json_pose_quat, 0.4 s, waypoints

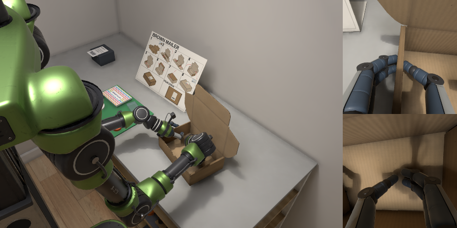R 558 -30 824, 21 11 -97, -2 -99 -11, 5, tips 0 -12 145, 12 11 146, -12 11 147. L 583 128 836, 77 2 -64, 0 -100 -2, 5, tips 0 11 143, 12 -11 144, -12 -11 145. Base. Camera 28 -652 1839, 40 62 -68, 84 -54 0
{"right": {"position": [0.558, -0.030, 0.824], "rotation": [0.055, -0.993, 0.018, -0.106], "gripper": 0.005, "thumb": [0.000, -0.012, 0.145], "index": [0.012, 0.011, 0.146], "middle": [-0.012, 0.011, 0.147]}, "left": {"position": [0.583, 0.128, 0.836], "rotation": [0.011, -0.906, 0.005, -0.423], "gripper": 0.005, "thumb": [0.000, 0.011, 0.143], "index": [0.012, -0.011, 0.144], "middle": [-0.012, -0.011, 0.145]}, "base": [0.000, 0.000, 0.000]}

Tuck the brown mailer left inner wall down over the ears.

{"right": {"position": [0.556, -0.032, 0.813], "rotation": [0.051, -0.992, 0.017, -0.111], "gripper": 0.019, "thumb": [0.000, -0.012, 0.146], "index": [0.012, 0.011, 0.147], "middle": [-0.012, 0.038, 0.153]}, "left": {"position": [0.583, 0.127, 0.817], "rotation": [0.014, -0.898, 0.020, -0.438], "gripper": 0.000, "thumb": [0.000, 0.001, 0.139], "index": [0.012, -0.005, 0.142], "middle": [-0.012, -0.001, 0.141]}, "base": [0.000, -0.001, 0.000]}
